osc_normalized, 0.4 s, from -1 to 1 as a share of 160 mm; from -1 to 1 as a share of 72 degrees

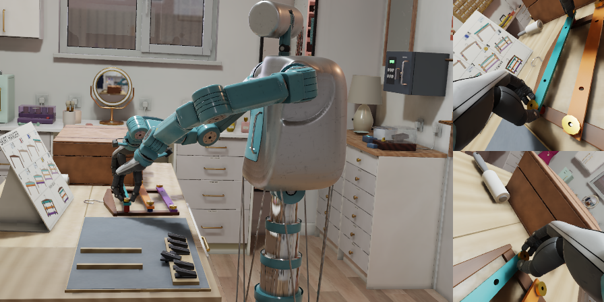R 567 -245 60, 0 -1 -100, 41 -91 1, 20, tips 16 30 124, 24 65 125, 6 64 125. L 538 73 60, 0 1 -100, -87 49 1, 20, tips 14 -30 124, 24 -65 125, 5 -65 125. Base. Camera 559 2049 530, -16 -97 -15, -99 16 5

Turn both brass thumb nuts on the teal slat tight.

[-0.001, 0.002, 0.007, 0.001, 0.001, 0.641, 0.30, 0.004, -0.044, 0.001, 0.001, 0.032, 0.000, 0.000, 0.039, 0.001, 0.010, 0.005, 0.018, 0.002, -0.006, 0.645, 0.31, 0.003, 0.045, 0.001, 0.001, -0.029, 0.000, 0.006, -0.051, 0.003, 0.000, 0.000, 0.000]
